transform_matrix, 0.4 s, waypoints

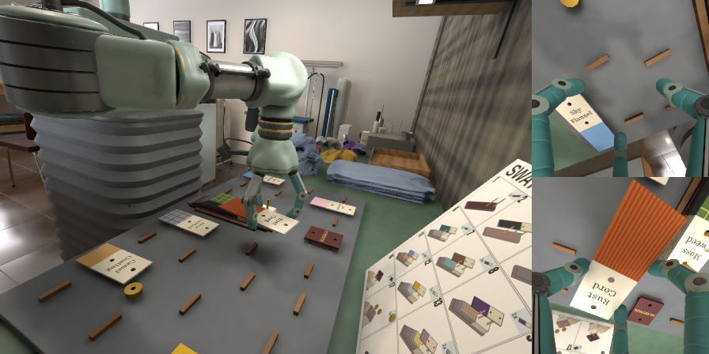R 523 -79 101, 0 0 -100, 15 99 0, 74, tips 0 -48 147, 37 22 146, -38 22 146. L 382 192 83, 0 0 -100, 1 -100 0, 92, tips 0 55 147, 47 -27 147, -47 -27 147. Base. Camera 693 -481 330, -39 86 -34, 90 44 8
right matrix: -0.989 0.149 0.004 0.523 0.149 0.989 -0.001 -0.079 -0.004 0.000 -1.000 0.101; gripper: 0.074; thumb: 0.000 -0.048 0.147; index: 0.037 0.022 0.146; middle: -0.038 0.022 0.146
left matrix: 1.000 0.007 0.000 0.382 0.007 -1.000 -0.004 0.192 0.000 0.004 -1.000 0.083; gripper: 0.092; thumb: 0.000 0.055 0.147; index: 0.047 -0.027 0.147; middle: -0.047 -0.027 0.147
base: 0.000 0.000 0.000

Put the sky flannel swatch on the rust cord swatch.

right matrix: -1.000 0.028 -0.001 0.449 0.028 1.000 -0.001 0.010 0.001 -0.001 -1.000 0.109; gripper: 0.059; thumb: 0.000 -0.042 0.146; index: 0.035 0.018 0.146; middle: -0.035 0.018 0.146
left matrix: 1.000 -0.002 -0.001 0.353 -0.002 -1.000 -0.005 0.292 -0.001 0.005 -1.000 0.053; gripper: 0.093; thumb: 0.000 0.054 0.147
